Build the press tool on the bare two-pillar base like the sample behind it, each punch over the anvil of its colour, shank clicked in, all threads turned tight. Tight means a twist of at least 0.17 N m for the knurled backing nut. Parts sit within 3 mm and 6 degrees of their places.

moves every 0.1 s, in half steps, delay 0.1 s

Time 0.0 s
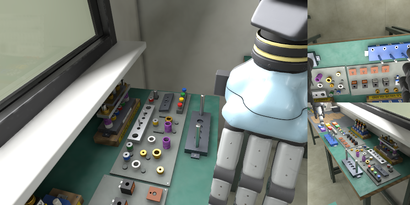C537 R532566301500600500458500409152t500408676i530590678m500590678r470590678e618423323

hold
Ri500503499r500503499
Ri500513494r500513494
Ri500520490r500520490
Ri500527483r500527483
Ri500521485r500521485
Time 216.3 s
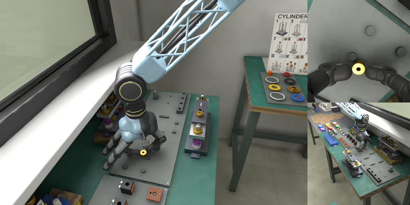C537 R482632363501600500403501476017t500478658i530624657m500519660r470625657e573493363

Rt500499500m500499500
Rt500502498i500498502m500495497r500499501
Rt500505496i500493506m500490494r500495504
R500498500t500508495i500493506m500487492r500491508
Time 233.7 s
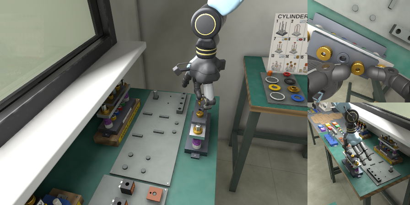C537 R535606395500600500477500597024t500475658i530617663m500522661r470616663e601448360

R500500500500386500500r500506495
R500500500500386500500
R498502499498388499500i500501499
R500500500498392499500r500501499
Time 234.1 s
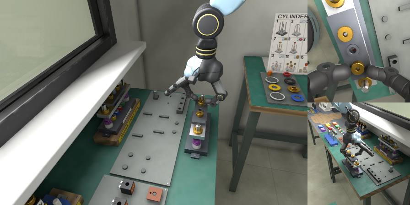C537 R535606395500600500414500551023t500476658i530624658m500522661r470624658e607450371

R500500500500392500500e532518554
R501500498499392502500t500502500m500497500
R501500498497392501500t500505500m500494500
R500500500498402499500
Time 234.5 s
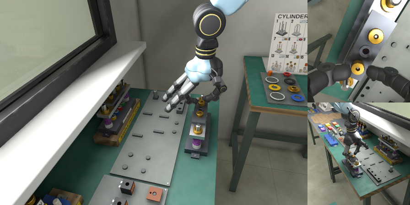C537 R535606395500600500403500477021t500477658i530624657m500521661r470625657e613453381

R500500500500438500500t500504500m500494500
Rt500499500m500499500
R500500500500498500500t500502498i500498502m500494497r500498502
Rt500505496i500493506m500490494r500493506
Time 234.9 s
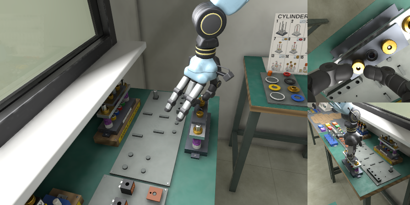C537 R535606395500600500418500443015t500479659i530624657m500517661r470625657e617456387

Rt500504497i500493506m500492495r500493506
R500500500500526500500t500505497i500492506m500491495r500492506
R500502500500566500500t500506497i500492506m500490495r500492506
R500502500500598500500i500492506m500489495r500492506
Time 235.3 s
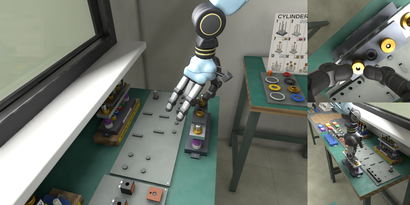C537 R535606395500600499412500453015t500479658i530616664m500517660r470616664e616456386

R501502498502608501500t500507497i500492505m500488494r500492505
R501502498501610498500i500494504r500492505e471482452
R499502497501612498500t500508496i500495503m500487493r500493504
R498502499500612500500i500494504m500486493r500492504
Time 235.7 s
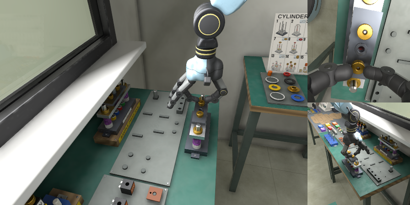C537 R535606395500600500403501526015t500479658i530607670m500517660r470606670e611452377

R499502497502612501500t500509496i500494503r500493504
R499502497500614500500r500493503
R498502499500614500500i500497501r500495503
R498502499500614500500i500495502e471494452
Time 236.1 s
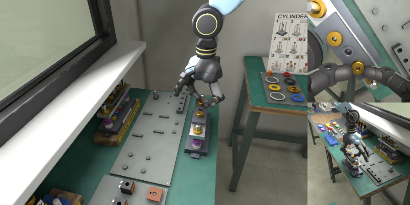C537 R535606395500600499450501587015t500479658i530601674m500517660r470598675e605449367

R498502499501614498500
R498502499501614498500i500496502r500498500
R498502499503614499500
R498502499502614501500e470502450
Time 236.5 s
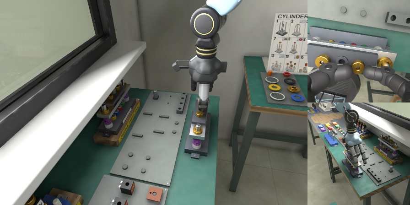C537 R536606395500600499527501596015t500479658i530596676m500517660r470594676e599448358

R498502499502612501500
R497502501500612500500
R497502501501614498500
R497502501501596498500t500505497m500492496
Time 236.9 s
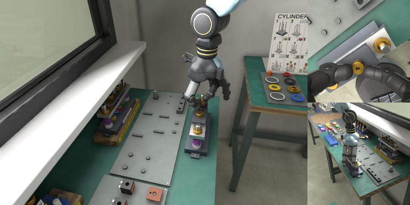C537 R536606395499600500587501549015t500479658i530595676m500517661r470594676e593449347

R497502501501558498500t500501500m500499500e483506477
R499502502500504500500t500499500m500501500
R498502504500444500500t500498500
R499502502500402500500m500501500
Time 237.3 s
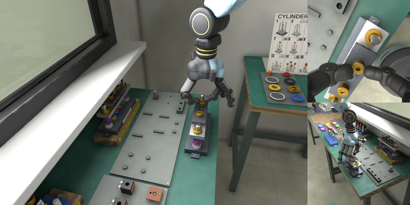C537 R535606395500600500598500522016t500479658i530595676m500518661r470594676e590449342

R499502502500384500500t500498500m500501500
R500500500500384500500t500496500i500502499m500504500r500502499
R499500502500384500500t500497500m500505500
R498500499498386499500i500511494m500503500r500511495
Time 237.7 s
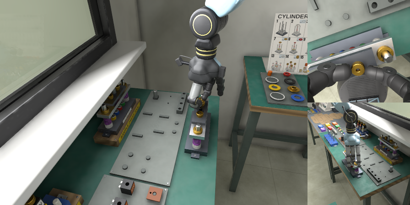C537 R535607395500600500553500585022t500476658i530596676m500521661r470595675e595448351

R500500500498386499500t500500499i500518489r500519490e535502558
R500500500499386502500t500501500i500519488r500517490
R500500500499386502500i500517488m500499499r500515489
R500498500500386500500i500511492r500512491
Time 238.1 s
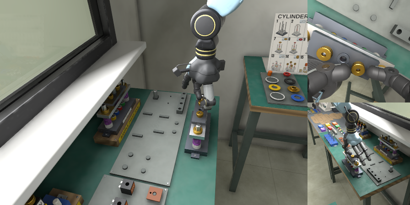C537 R535607395500600500476500597024t500475658i530614665m500523661r470613666e601449361

R498500499498386499500i500507495r500509493
R500500500498386499500i500504497
R502500501498390499500
R500500500500392500500r500501499e531514551
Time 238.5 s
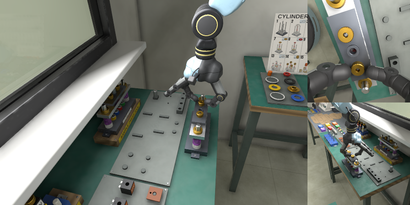C537 R535607395501600500413500550023t500476658i530624657m500522660r470624658e607450371

R498500499499392502500
R500500500499392502500t500502500m500498500
R500500500500392500500t500505500m500495500
R501500498500400500500
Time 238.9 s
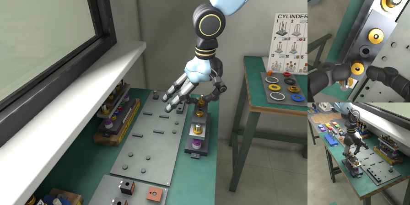C537 R535607395500600500403500477021t500477658i530625657m500521660r470624657e613453381

R501502498500438500500t500504500m500495500
R500500500500476500500t500499499m500495500
Rt500499499m500499499
Rt500502498i500498502m500495497r500497503
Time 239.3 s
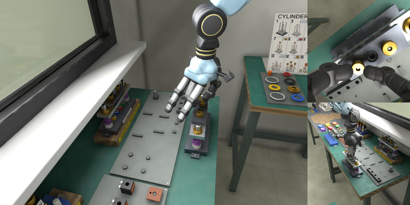C537 R535607395500600500418500442015t500478658i530625657m500517660r470624657e616456386

Rt500504498i500496503m500497498r500494505
R502500501500528500500t500505498i500495504m500495498r500493506
R501500503500568500500i500495504m500494497r500494505
R499500502500598500500t500505498i500492506m500493497r500493505e480484466
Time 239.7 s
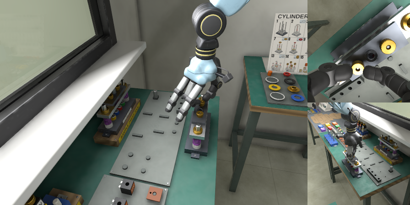C537 R535607395500600500412500453015t500479658i530620661m500517660r470619662e616456385

R499500502499608502500t500505497i500492506m500492496r500494504
R501500503499610502500t500506497i500492506m500491496r500494504
R499500502500612500500t500507497i500493505m500490495r500493504
R500500500500612500500i500494504m500489495r500492505
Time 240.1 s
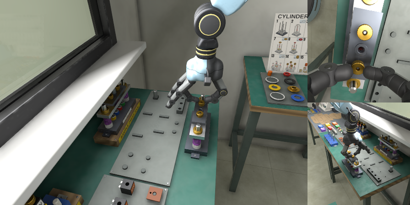C537 R535607395499600500403500525015t500479658i530611668m500517660r470611667e611452378

R500500500500614500500t500508496r500492504
R500500500500614500500i500496502m500488494r500493504
R500500500500614500500t500509496i500496502m500487494r500494503
R500500500500612500500i500495503m500487493r500495503e471494452
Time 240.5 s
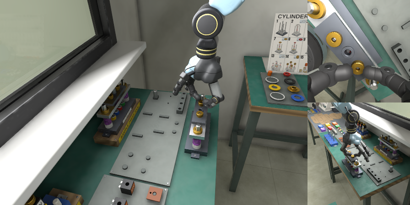C537 R535607395499600499451500587014t500479658i530605672m500517660r470602673e605449367

R500502500501612498500i500494503r500495502
R500502500501614498500
R500502500501614498500
R498502499502614501500t500509495i500496501r500499501
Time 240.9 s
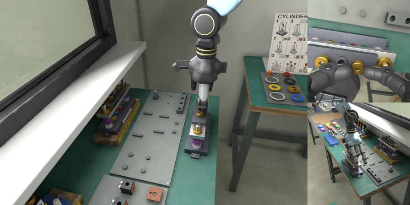C537 R535607395500600500528500596014t500479658i530599675m500516660r470596675e599448357

R498502499500612500500e469504452
R498502499501612498500
R497502501501614498500
R497502501501596498500t500505497m500492496e476508457
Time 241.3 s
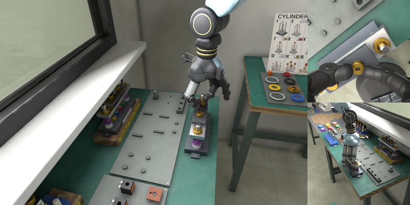C537 R536607395500600500588500548014t500479658i530595676m500517660r470595676e593449347

R499502502500558500500t500501500m500499500
R499502502500502500500t500499500m500499500
R499502502500442500500t500498500m500501500
R499502502500402500500
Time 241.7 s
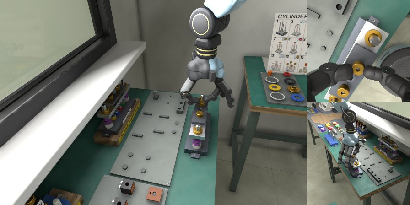C537 R535607395500600500598500522015t500479658i530595676m500517660r470595676e590450342

R501502503500384500500t500498500m500501500
R500502500500382500500t500496500i500502499m500504500r500502499
R500500500500384500500t500497500i500510495r500510495
R500498500500386500500t500498500i500518490r500517491e533498557
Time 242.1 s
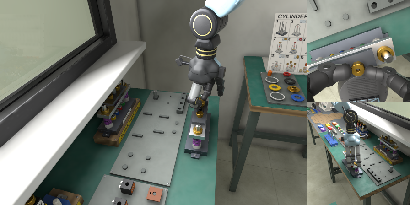C537 R535607395500600501554500584021t500476658i530596675m500520660r470596676e595449351

R499500502500386500500i500517490r500516490
R500500500500386500500t500501500i500514491r500515490
R500500500498386499500i500510493r500513490
R500500500498386499500i500509493r500509492
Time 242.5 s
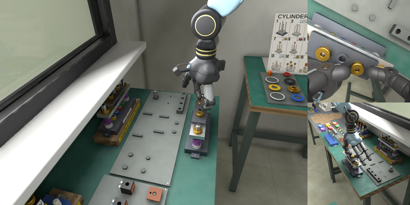C537 R535607395500600501477499597023t500475658i530616663m500522660r470617663e601449361

R500500500497386501500i500506495r500504496
R498500499499386502500i500504497r500505496
R500498500500388500500i500502498r500505496e534514555
R500500500500390500500
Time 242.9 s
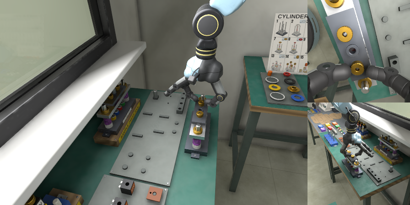C537 R535607395499600500414500551023t500476658i530625657m500522660r470621660e607450371

R500500500500392500500
R501500498498392499500t500502500i500503497m500497500
R499500497500392500500t500505500m500495500
R500500500500402500500m500495500
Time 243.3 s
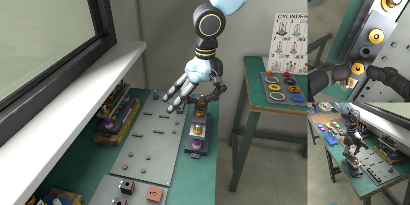C537 R535607395500600500403500477021t500477658i530620661m500521660r470624657e613454381

R500502500500438500500t500504500m500494500
Rt500499499m500498499
Rt500502498i500502498m500494497r500499501
Ri500500499r500496503
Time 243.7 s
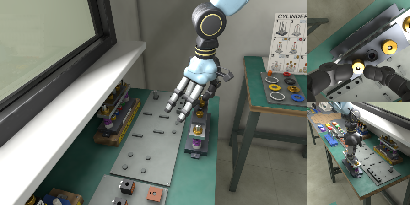C537 R535607395500600500418500443015t500479658i530620661m500517661r470624657e616456386

R503500499t500504498i500499501m500494497r500495505
R503500499500526500500i500499501r500494505
R503500499500566500500t500505498m500493497r500492506e489488478
R500500500500598500500i500499501m500492497
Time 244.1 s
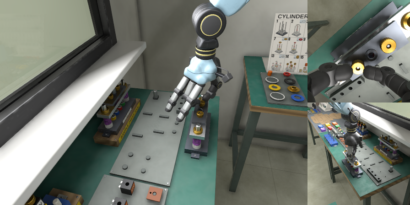C537 R535607395500600500412500453015t500479658i530617663m500517660r470618662e616456386

R501500498499608502500t500506497i500498502m500491496r500494504
R501500498500612500500i500497502r500494504
R501500498500612500500t500507496i500497502m500490495r500493504
R499500497500614500500i500498501m500489495r500493504
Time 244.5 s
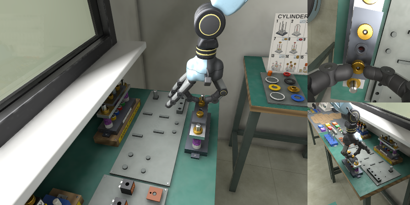C537 R535607395500600500403500526015t500479658i530613667m500517660r470610668e611452378

R501500498500614500500t500508496m500488494r500493504
R499500497500614500500i500501499m500487494r500494504
R499500497500614500500t500509495r500494503e469492452
R498500499502614501500i500503498m500486493r500494503
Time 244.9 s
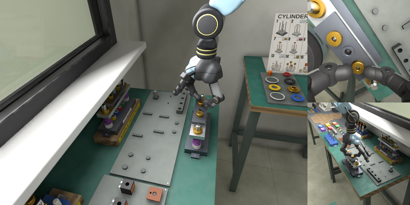C537 R535607395500600499450500587015t500479658i530606671m500517660r470602673e605449367

R498500499501614498500
R498500499501614498500i500503498r500497502
R498500499501612498500
R498500499502612501500e470502450
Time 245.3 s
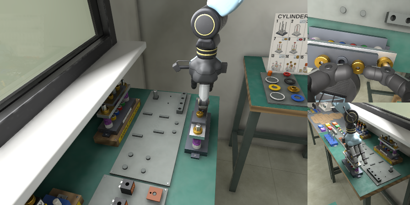C537 R536607395500600500527500596015t500479658i530606671m500517660r470597676e599448357

R498500499502614501500
R498500499500614500500
R497500501501614498500
R497500501501596498500t500505497i500501499m500492496
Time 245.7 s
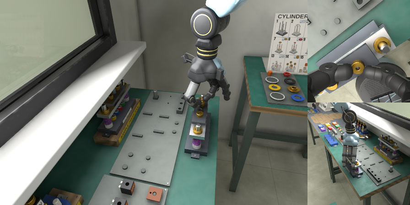C537 R536607395500600500587500548015t500479658i530606671m500517660r470596676e593449347

R499500502501558498500t500501500i500501500m500499500
R499500502500504500500t500499500m500501500
R498500504500444500500i500502499e517494532
R499500502500402500500t500498500i500501500m500501500
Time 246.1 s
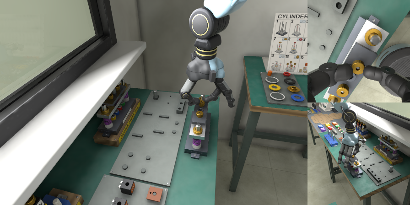C537 R535607395500600500598500522016t500479658i530606672m500517660r470596676e589450341

R499500502500386500500t500498500i500499501m500502500
R500502500500384500500t500496500i500502499m500505500r500504498
R500500500499384502500t500498500i500508494m500504500r500516491
R499500502499384502500i500507495r500517490
